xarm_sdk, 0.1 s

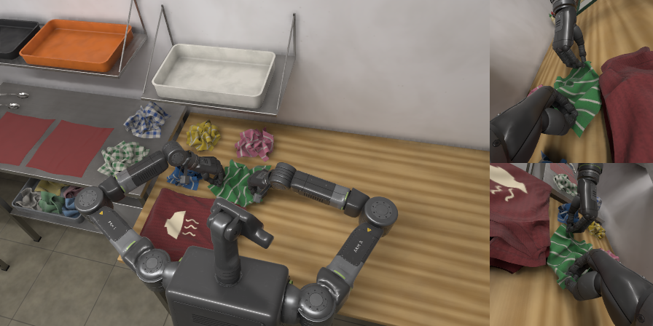R 490 45 56, 1 2 -100, 48 88 2, 0, tips 17 45 121, 21 59 125, 4 57 125, -12 53 122, -28 55 109. L 509 216 56, 1 -3 -100, -46 89 -3, 0, tips 15 -49 121, 21 -55 126, 4 -51 124, -12 -50 122, -28 -52 110. Base. Camera -302 -254 1293, 58 24 -78, 27 -96 -10
right.set_servo_cartesian([490.5, 44.9, 55.7, 178.6, 0.1, 151.2])
right.set_gripper_position(0)
right.move_thumb(17.2, 44.6, 121.3)
right.move_index(21.2, 58.9, 125.2)
right.move_middle(4.3, 57.2, 125.2)
right.move_ring(-12.4, 52.7, 121.8)
right.move_little(-27.6, 55.3, 109.4)
left.set_servo_cartesian([509.3, 216.4, 55.9, -178.4, -0.4, -152.9])
left.set_gripper_position(0)
left.move_thumb(15.0, -48.8, 120.9)
left.move_index(21.2, -55.4, 125.6)
left.move_middle(4.2, -51.5, 123.5)
left.move_ring(-12.2, -49.6, 121.6)
left.move_little(-28.0, -52.0, 109.5)
base.move(0.0, 0.0, 0.0)

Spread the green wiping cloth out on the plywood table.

right.set_servo_cartesian([493.5, 41.8, 79.6, 178.6, 0.1, 151.0])
right.move_thumb(17.2, 55.6, 116.2)
right.move_index(20.4, 47.6, 121.0)
right.move_middle(4.0, 51.4, 122.3)
right.move_ring(-12.4, 53.5, 121.8)
right.move_little(-27.5, 55.2, 109.4)
left.set_servo_cartesian([512.1, 215.2, 79.1, -178.4, -0.5, -152.1])
left.set_gripper_position(1)
left.move_thumb(17.1, -59.7, 115.9)
left.move_index(20.2, -43.7, 121.1)
left.move_middle(3.9, -50.0, 122.7)
left.move_ring(-12.2, -49.5, 121.6)
left.move_little(-28.0, -51.0, 109.5)
